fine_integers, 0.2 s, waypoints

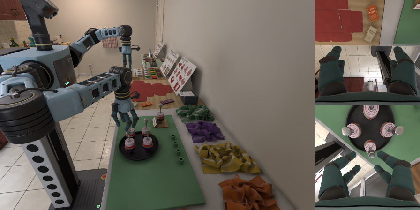R 399 -231 1045, 1 0 -100, 70 -71 0, 46, tips 19 -32 131, 19 30 131, -19 25 130, -19 -25 130. L 401 304 1170, 0 0 -100, 0 -100 0, 112, tips 19 66 131, 19 -66 131, -19 -66 131, -19 66 131. Base. Camera 455 -787 1444, 13 87 -48, 99 -14 2
39942,-23083,104538,29074,11898,91,4574,1857,-3223,13114,1857,2970,13143,-1857,2460,13045,-1857,-2512,13034,40107,30352,117012,31414,8,-23,11170,1856,6611,13104,1857,-6609,13103,-1857,-6609,13104,-1857,6614,13101,0,0,0

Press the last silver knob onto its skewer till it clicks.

40725,-17736,104028,29077,11914,50,5958,1857,-3831,13129,1857,3763,13119,-1857,3657,13063,-1857,-3696,13051,40176,30399,116972,31394,8,-37,11170,1856,6611,13104,1857,-6610,13103,-1857,-6609,13104,-1857,6614,13101,-13,-17,-2
